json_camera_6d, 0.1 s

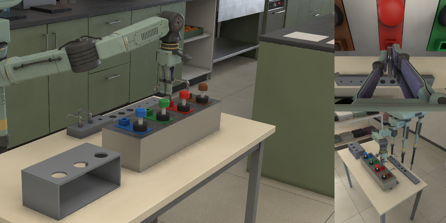R 2 -81 2016, -5 95 32, -56 24 -79, 9. Base. Camera 753, 5 -95 -32
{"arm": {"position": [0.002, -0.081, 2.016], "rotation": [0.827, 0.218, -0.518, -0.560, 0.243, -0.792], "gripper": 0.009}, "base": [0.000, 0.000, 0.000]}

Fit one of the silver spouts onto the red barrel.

{"arm": {"position": [0.002, -0.079, 2.016], "rotation": [0.827, 0.219, -0.517, -0.560, 0.243, -0.792], "gripper": 0.000}, "base": [0.000, 0.000, 0.000]}
